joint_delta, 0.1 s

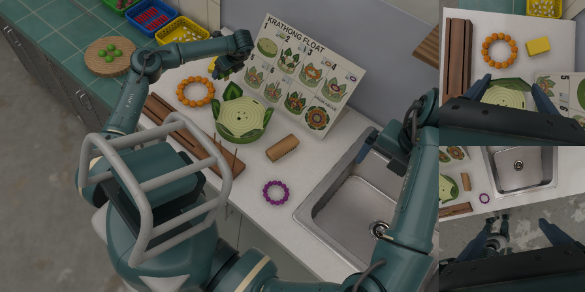R joints -12 146 39 72 -37 115 -159, 371 -305 1456, 0 0 -100, 0 -100 0, 110. L joints 103 30 -110 61 -95 92 -72, 609 316 1107, 7 38 -92, 98 -20 -1, 85. Torso joints 492. Base. Camera -86 -271 2109, 38 34 -86, 66 -75 0

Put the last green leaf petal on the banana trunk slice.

L501484513509479438335491 B500500500
